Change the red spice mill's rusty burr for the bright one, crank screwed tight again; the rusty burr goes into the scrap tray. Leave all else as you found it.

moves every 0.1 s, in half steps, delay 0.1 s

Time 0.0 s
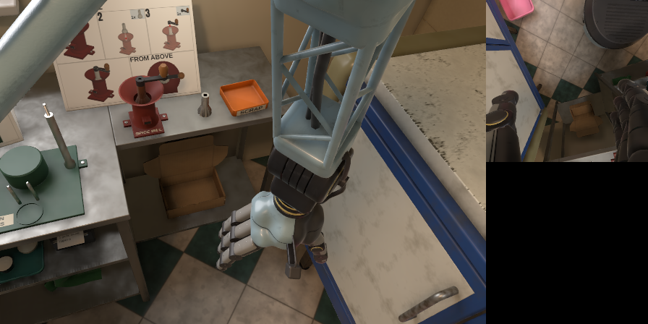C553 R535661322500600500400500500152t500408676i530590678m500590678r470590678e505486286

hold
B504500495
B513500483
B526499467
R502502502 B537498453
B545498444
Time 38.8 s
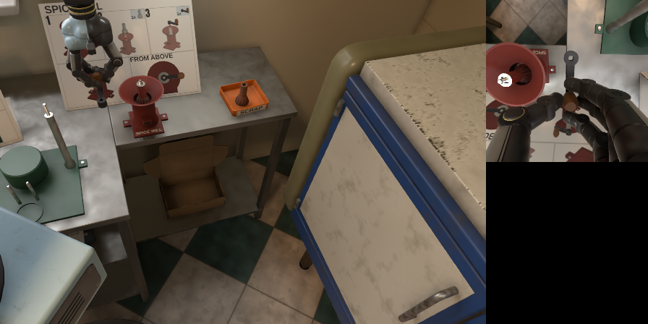C553 R424675447503600492404500470018t500483675i530504674m500525677r470504674e438515386

R586448551506540501500
R588456551506542501500
R586464553506542501500
R571486543506534499500
R551506531504524500500
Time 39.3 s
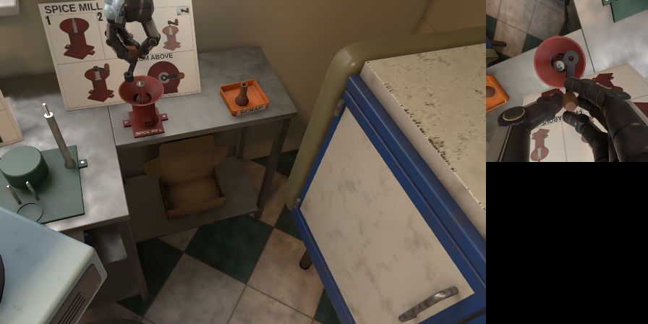C553 R448663461499600497400500508018t500483675i530504674m500525677r470504674e451510383

R526514515502512500500
R509512505502504498500
hold
R498502498
hold
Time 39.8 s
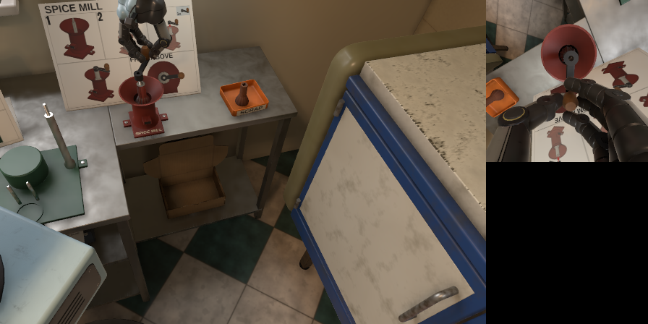C553 R452666464500600499401500517018t500483675i530504674m500525677r470504674e453514385

hold
R504504500498502504500
R508508501499504506500
R510510503
R504506502
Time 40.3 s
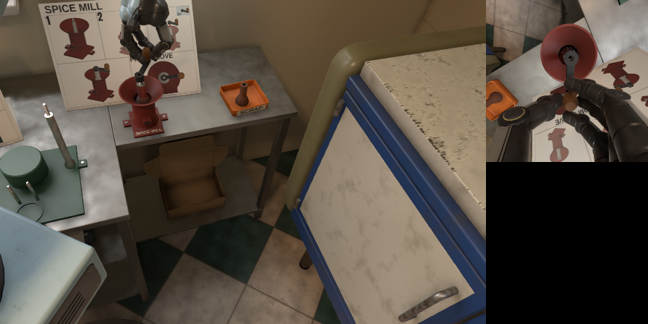C553 R454667464497600498402498518018t500483675i530504674m500525677r470504674e455515385

R498502500
R498502500
R500502498
hold
R502500498
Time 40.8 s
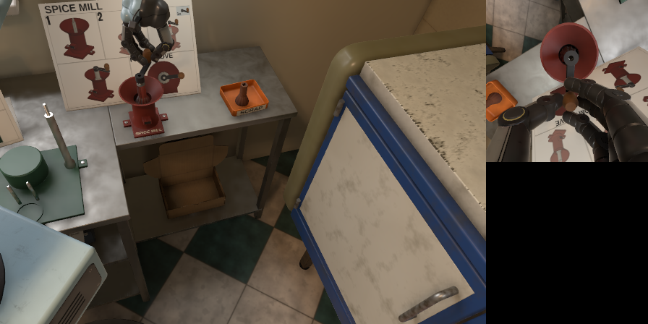C553 R453668464497600498402498518018t500483675i530504674m500525677r470504674e456516385

hold
R504500500
R502500502
R500500502
R498502502
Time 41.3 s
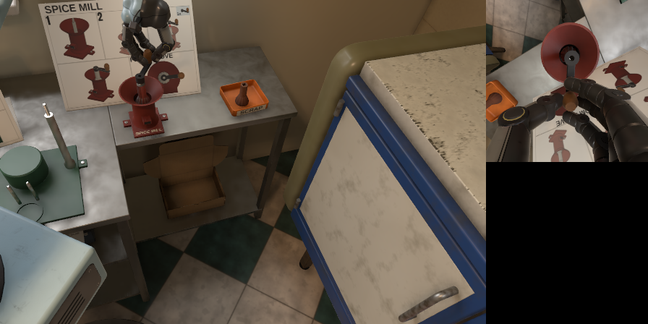C553 R454668464497600498402498518018t500483675i530504674m500525677r470504674e456516385

hold
R500500498
R500500498
hold
hold
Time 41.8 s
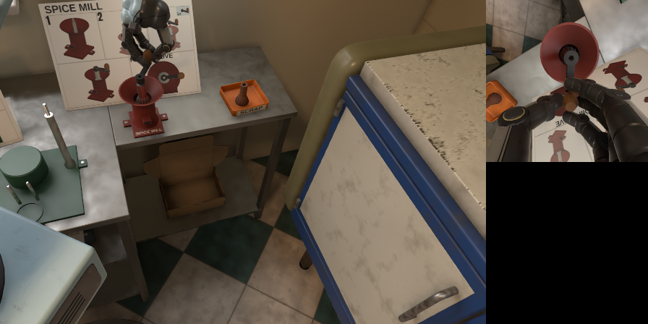C553 R454669464497600498402498518018t500483675i530504674m500525677r470504674e456516385

R500506498
R500510498
hold
hold
Rt500488500i500513504m500506500r500513504
Rt500486499i500511502m500510499r500511502
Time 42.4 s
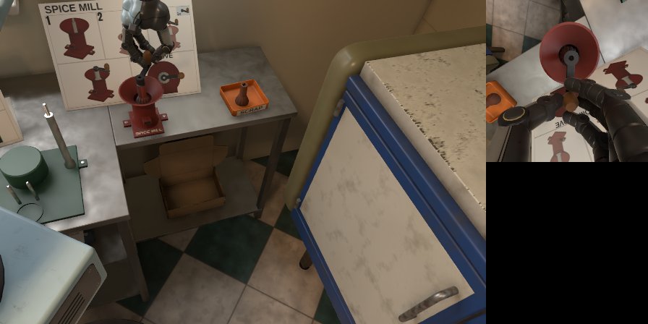C553 R454670464497600498402498518018t500483675i530504674m500525677r470504674e456517386

Rt500487498i500511502r500511502
Rt500485499i500510501m500509500r500511501
R500500500500500502500t500493501i500511501m500502501r500512501
Rt500497502i500511501m500498502r500512501
R502500500t500501502i500512501r500511501
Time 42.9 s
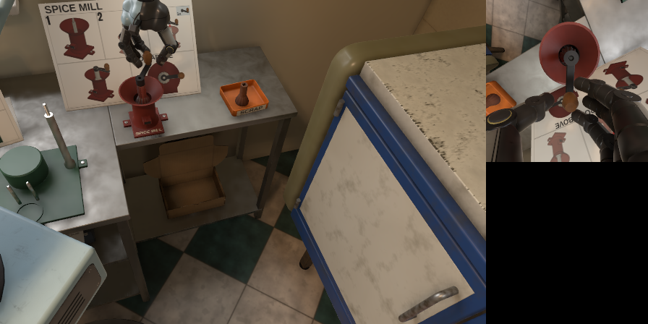C553 R453670464497600498402497518046t500466674i530521677m500536676r470521677e456517386

hold
hold
hold
R488496483502498496500t500499500i500499500m500499500
R474492466503496494500i500499500
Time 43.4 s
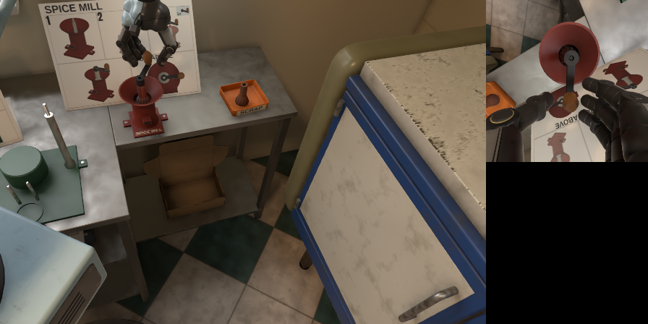C553 R454670464496600498402497518042t500467675i530532678m500533678r470532678e457518386

R460492462
R455496471502498498500
R447502489
R443500508
R450498525
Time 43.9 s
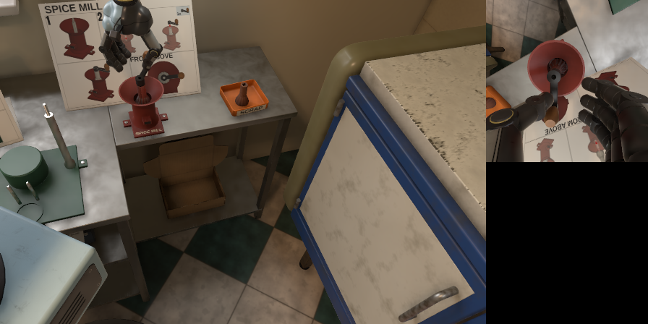C553 R443670457499600501401499516043t500466675i530531678m500532678r470532678e448511384

R467500534
R495502531e487520509
R520500518e505512506
R537498508
R548498499
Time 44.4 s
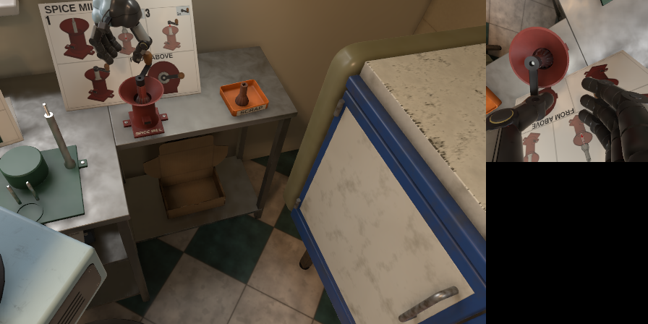C553 R437670464500600500401500516042t500466675i530531678m500532678r470532678e443515386

R555502486t500500501
R559500472500500500500
R561500445t500499501
R554500422
R528500407
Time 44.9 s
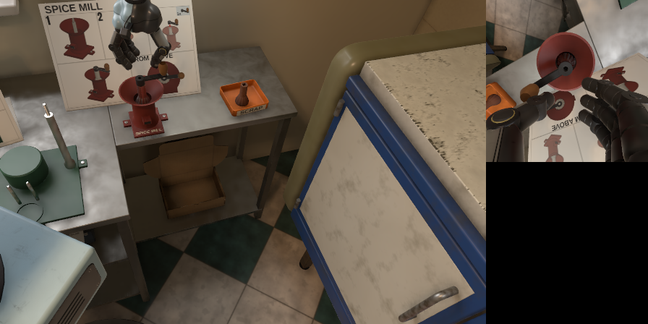C553 R452669458500600500401500516041t500468676i530531678m500532678r470532678e452512384

R496498404t500497500
R457498414
R431500433
R412500465
R403500500
